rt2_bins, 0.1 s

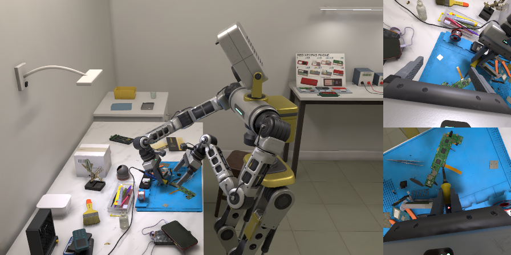R 436 -134 51, -40 18 -90, 41 91 0, 16. L 379 -7 139, 64 -5 -77, -7 -100 0, 110. Base. Camera 647 1382 991, -21 -89 -40, -97 23 0

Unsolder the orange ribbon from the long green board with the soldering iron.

0 128 128 128 128 128 128 255 128 127 126 128 128 130 93 128 128 128
